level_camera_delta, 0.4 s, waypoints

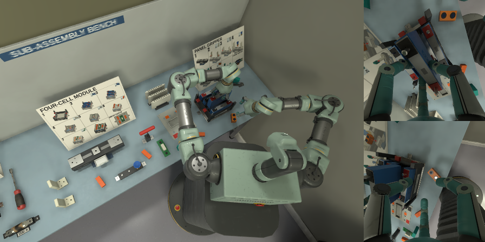R 465 1048 552, -10 92 38, 22 39 -89, 56, tips 0 -36 147, 31 18 146, -31 18 147. L 337 1041 637, 6 100 4, 52 0 -85, 35, tips 0 18 149, 23 -18 145, -22 -19 146. Base. Camera 1218, 9 91 40, 99 -10 0

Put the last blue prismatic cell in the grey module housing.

R500500500500500500501i500501500m500501500 L502513499501500502485t500471484i501516497m499516497
